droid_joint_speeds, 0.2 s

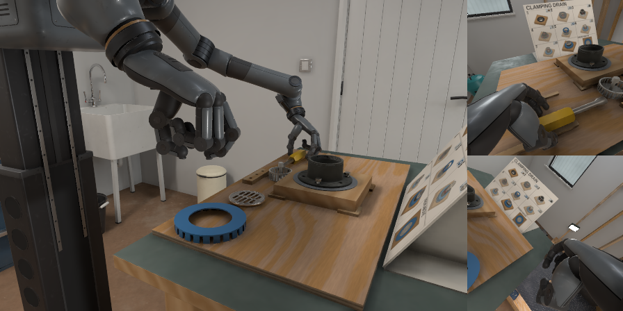R joints 80 86 -98 123 -131 41 -112, 481 -204 204, 1 0 -100, 99 16 1, 9, tips 17 29 107, 25 64 109, 6 44 75, -13 40 67. L joints -2 58 -7 71 102 -55 -30, 450 492 35, -14 -45 -88, -99 13 9, 45, tips 17 -16 124, 26 -78 124, 6 -77 124, -13 -40 67. Torso joints 858. Base. Camera 690 -535 319, -41 87 -27, 91 42 0

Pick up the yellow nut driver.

[0.00, 0.01, 0.00, 0.00, 0.00, -0.01, -0.01, 0.91, 0.000, 0.000, 0.000, 0.000, 0.000, 0.000, 0.000, 0.000, 0.000, 0.000, 0.000, 0.000, -0.01, 0.00, 0.01, 0.02, 0.00, 0.01, 0.00, 0.52, 0.000, 0.000, 0.000, 0.000, 0.000, 0.000, 0.000, -0.001, 0.005, 0.000, 0.000, 0.000, 0.000, 0.000, 0.000, 0.00]
